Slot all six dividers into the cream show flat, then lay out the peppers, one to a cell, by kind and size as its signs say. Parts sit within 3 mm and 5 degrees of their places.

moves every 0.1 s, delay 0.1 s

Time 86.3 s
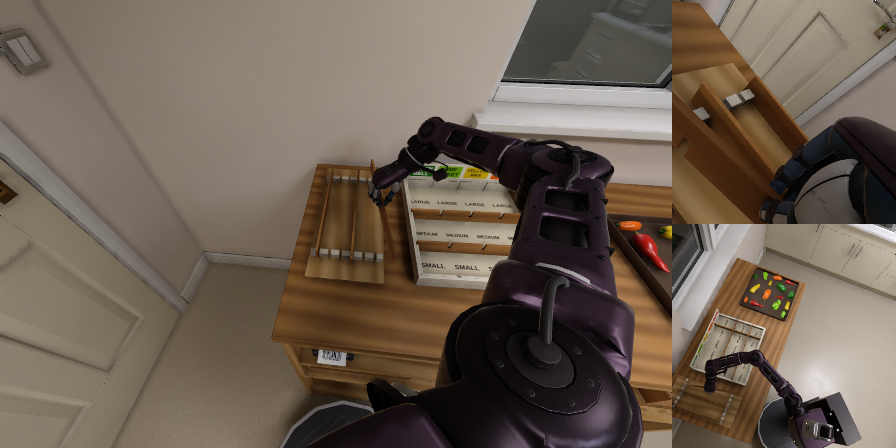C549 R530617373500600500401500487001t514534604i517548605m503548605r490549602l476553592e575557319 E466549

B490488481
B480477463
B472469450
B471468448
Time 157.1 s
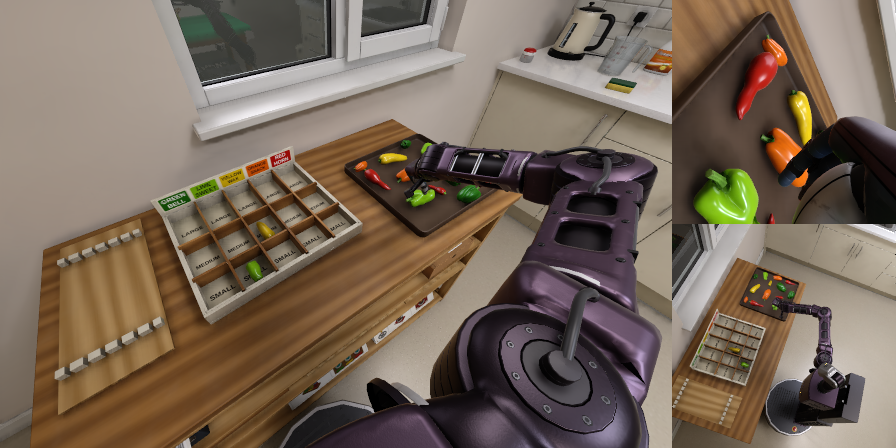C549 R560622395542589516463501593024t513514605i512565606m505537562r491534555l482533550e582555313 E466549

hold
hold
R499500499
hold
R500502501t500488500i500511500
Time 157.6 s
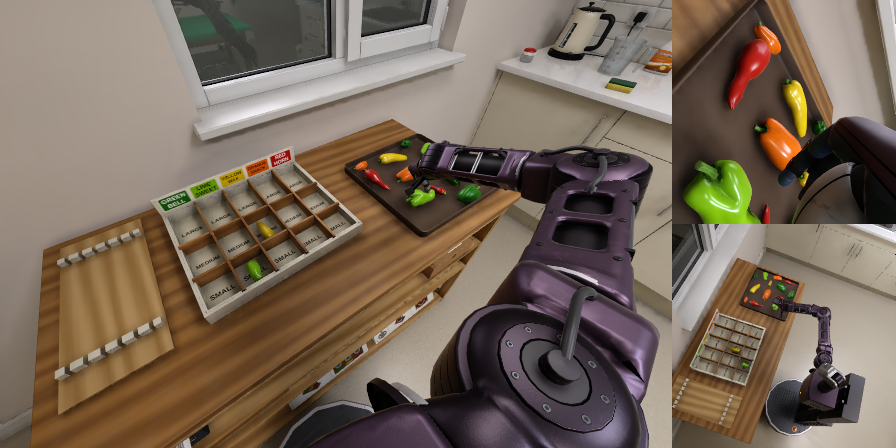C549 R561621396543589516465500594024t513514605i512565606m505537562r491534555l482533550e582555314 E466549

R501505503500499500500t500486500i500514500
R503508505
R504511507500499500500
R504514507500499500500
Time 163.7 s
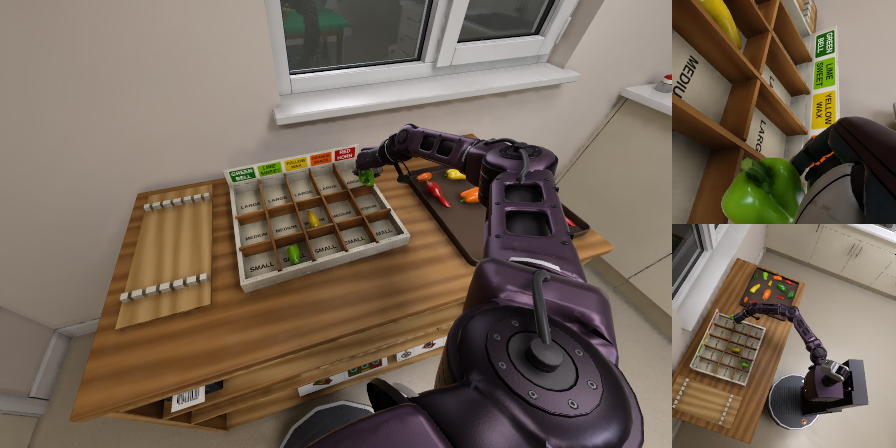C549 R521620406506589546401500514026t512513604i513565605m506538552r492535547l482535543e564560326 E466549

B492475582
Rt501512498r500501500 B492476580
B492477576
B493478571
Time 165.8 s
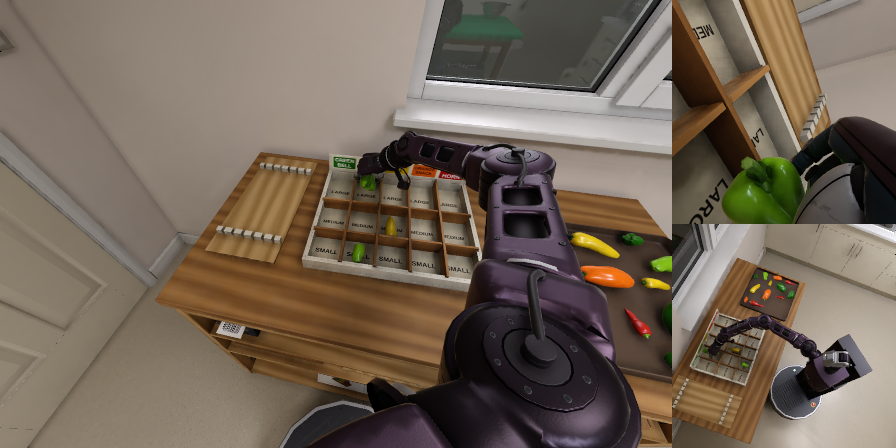C549 R523625405507589545401500517026t512513604i513565605m506538552r492536547l482535543e565562325 E466549

R499516499
R499512498
hold
R500501498
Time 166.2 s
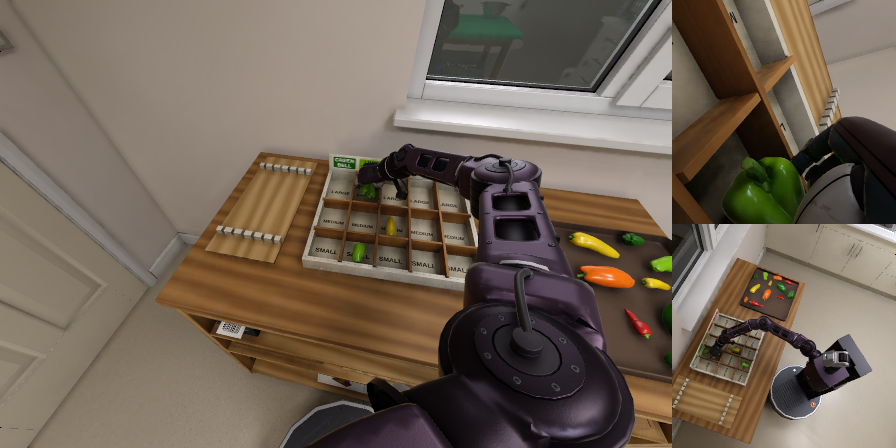C549 R523633404508589545401500517026t512513604i513565605m506538552r492536547l482535543e563566325 E466549

Rt502512499
hold
hold
hold
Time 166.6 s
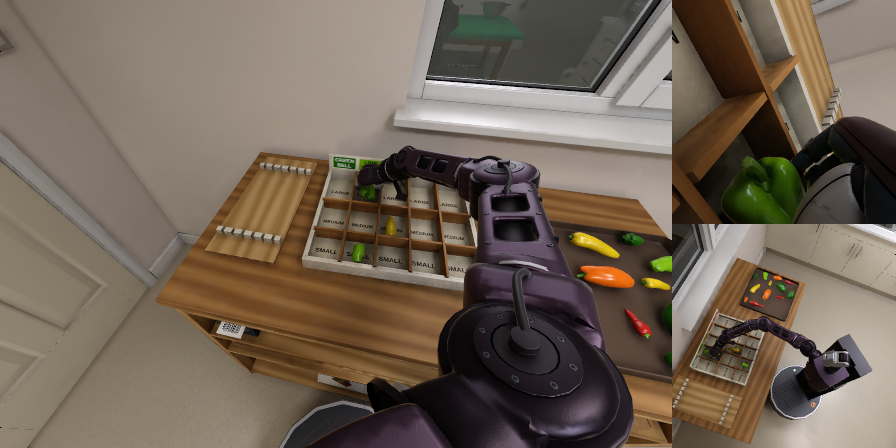C549 R524633405508589545401500517026t513513604i513565605m506538552r492536547l482535543e563567325 E466549

hold
R499498499
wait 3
R499498499t500506499i501494499
Rt500501500i500499500
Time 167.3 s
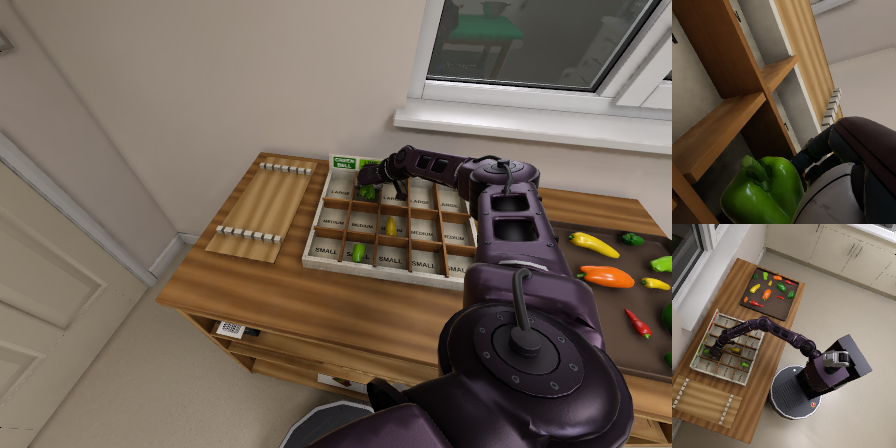C549 R523633405508589545401500517026t514512605i513565605m506538552r492536547l482535543e563566325 E466549

R499497499t500498500i500502500
Rt500496500i500504500
R500496498t500494500i500507500m500499502r500500501l500500501
R500494498t499495500i500506500m500499505r500497503l500499503
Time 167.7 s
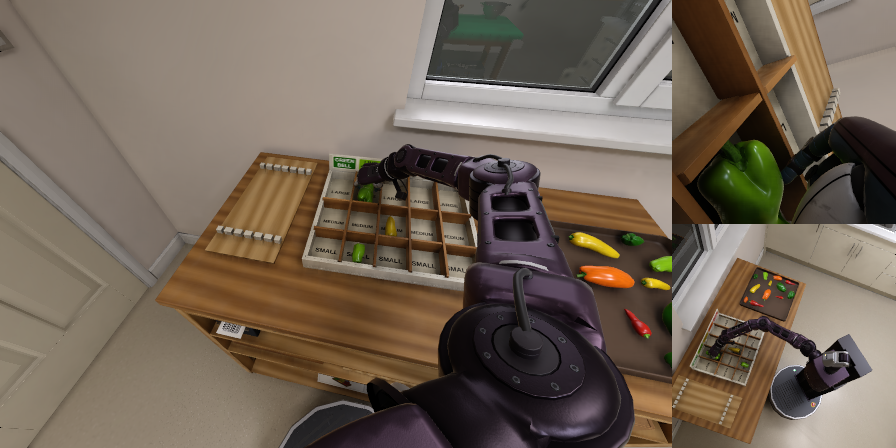C549 R523632405508589545401500517031t514510605i513568605m506538552r492536547l482535543e563566325 E466549

R500487499i500503500m500500506r500499504
R501480498t499499500m500500505r500499503l501498503
R507474494500503500500m500500505r499501504l501499503
R516473489501507500500
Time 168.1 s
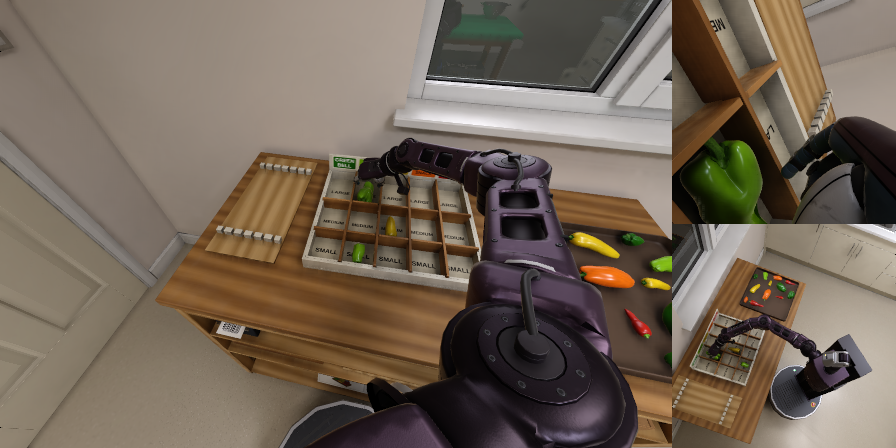C549 R524626404508589545402500517036t513506605i513572605m506537559r492535551l482533547e565564325 E466549

R532479480501513499500m500500503
R545488472501517499500r500500502l500500501
R552495467501520500500l500500501
R553499467501522500500l500500501
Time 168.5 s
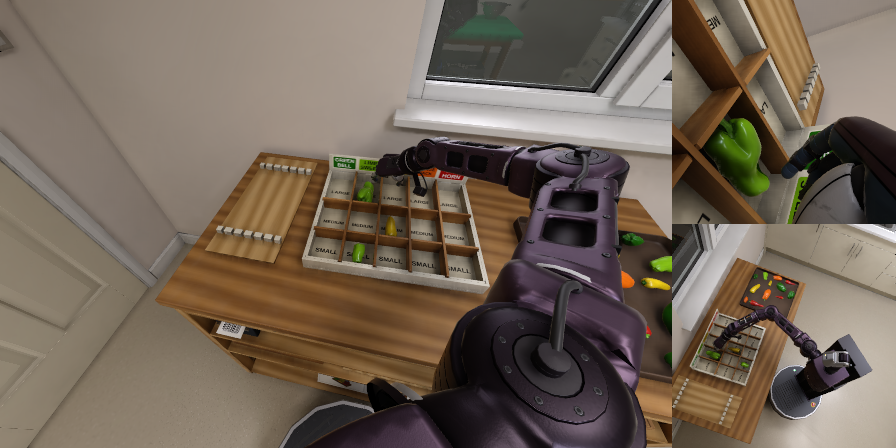C549 R538619396517588544407500536036t513506605i513572605m505537562r491535554l482533549e578556317 E466549

R554500467502523499500r500499501
R553500468502522499500
R554500467501522499500
R554501467501522499500
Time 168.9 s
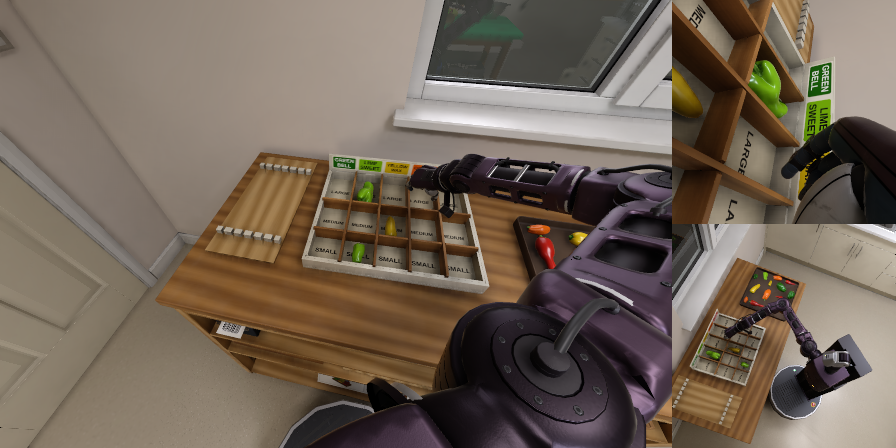C549 R561619383531587539422499563036t513506605i513572605m505537562r491534555l482533550e593553301 E466549

R554500468501522499500
R554500469501522498500
R555500469500523498500
R554500469500522498500
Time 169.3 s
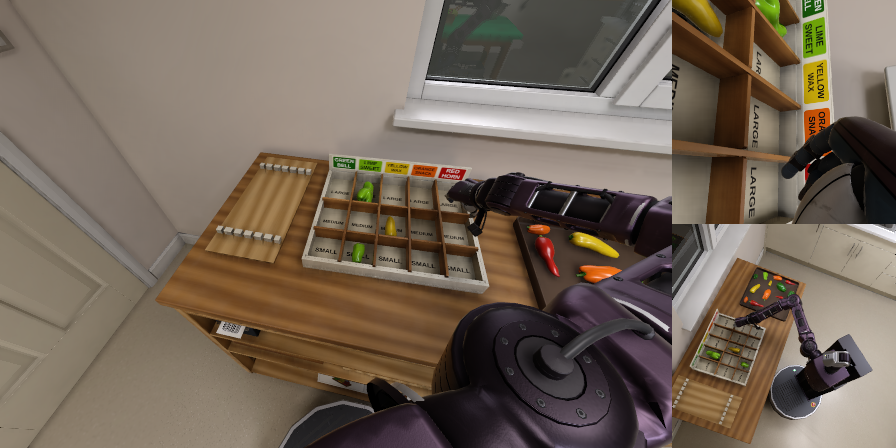C549 R584620370543585529445500584036t513506605i513572605m505537562r491534555l482533550e601551285 E466549

R554501469501522498500
R553501470501522498500e507526460
R554500470500522498500e505527462
R554501469500522498500
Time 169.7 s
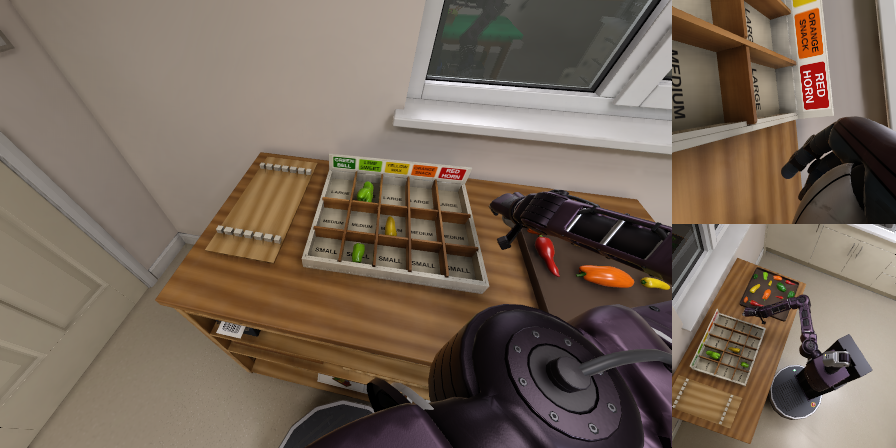C549 R607620357552584515474499597036t513506605i513572605m505537562r491534555l482533550e605554270 E466549

R556500469500522497500
R554500470500522498500
R554500470499522498500
R553500470499522498500e499504489
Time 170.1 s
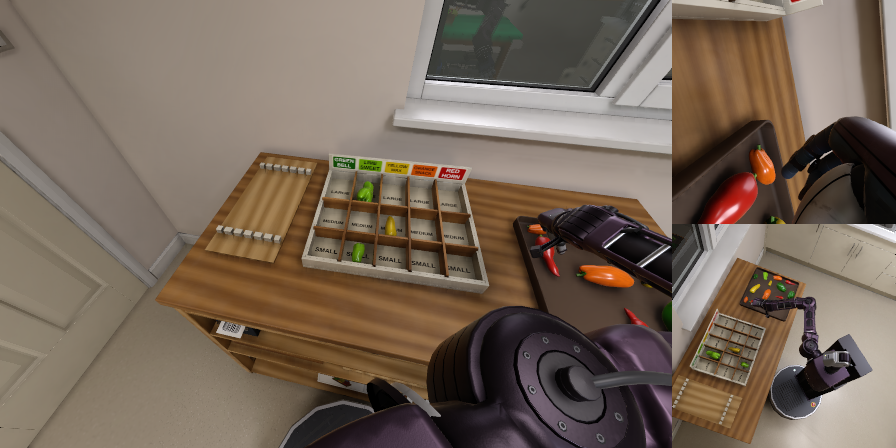C549 R630620343555583497505500600036t513506605i513572605m505537562r491534555l482533550e606558260 E466549

R551500472500520498500
R545500475500518498500
R534500481499514498500
R522499488499509498500
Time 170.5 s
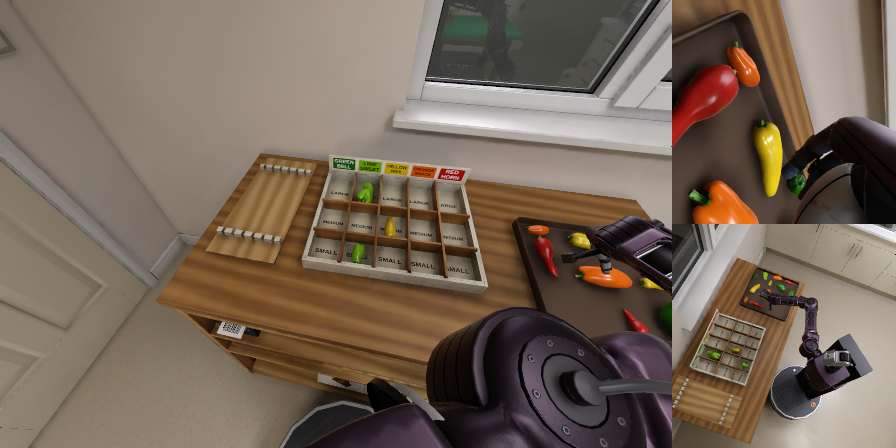C549 R650621332554582482532500595036t513506605i513572605m505537562r491534555l482533550e605560256 E466549

R509499495500504499500
R502499498
hold
hold
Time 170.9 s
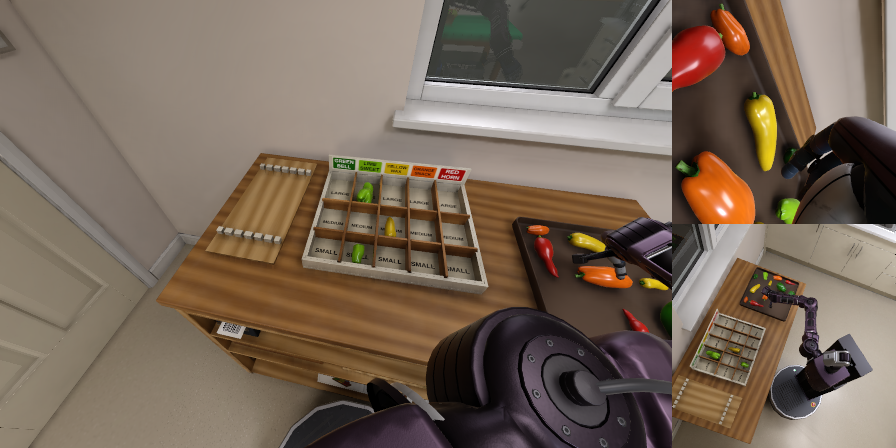C549 R655621329554582479537500593036t513506605i513572605m505537562r491534555l482533550e605560257 E466549

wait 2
R498499501
R497499502
hold
R498500501
hold
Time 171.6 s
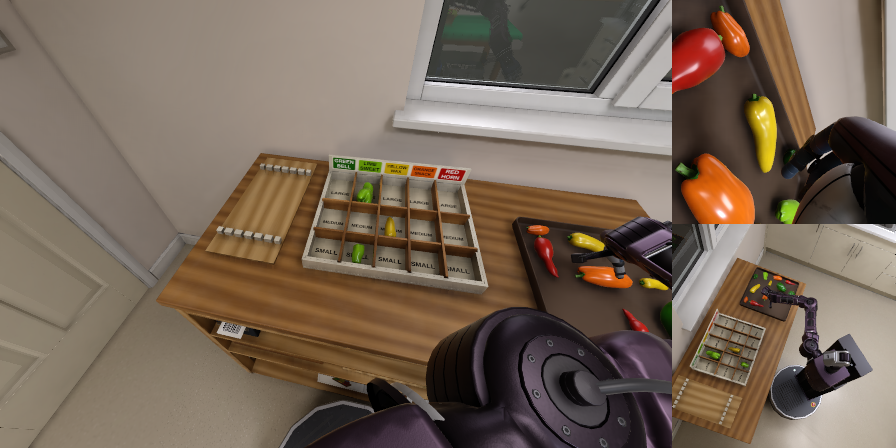C549 R654621330554582479537500593036t513506605i513572605m505537562r491534555l482533550e605560257 E466549

hold
hold
R504504500t500496500i500505500
R509509501
R514516501500498500500
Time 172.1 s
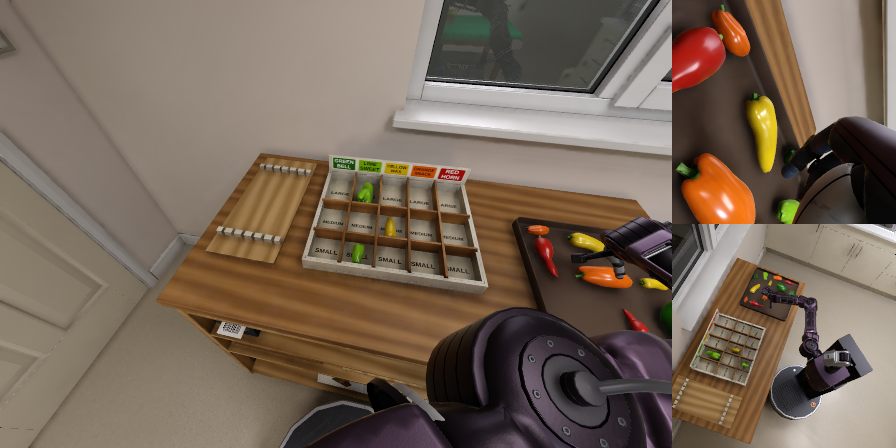C549 R656623330554582479537500593039t512504605i512575605m505537562r491534555l482533550e605561258 E466549

R516522501
R512524500
R504523501500499499500
R499520500
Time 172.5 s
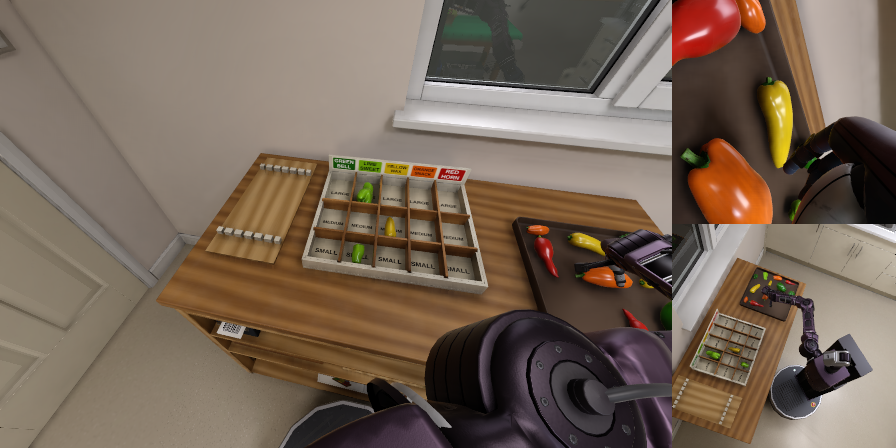C549 R661631330554582479536500593043t513502605i512577605m505537562r491534555l482533550e604564262 E466549

R498516500
R498509500
hold
hold
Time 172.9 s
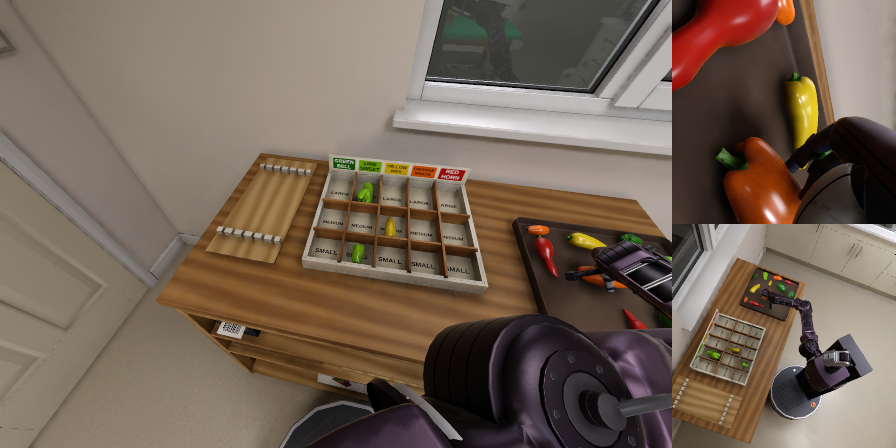C549 R662637330555581480535500594043t513502605i512577605m505537562r491534555l482533550e603569264 E466549

R498499500
hold
Rt500504500i500495500
hold
Rt500504500i500495500
Rt500503500i500495500
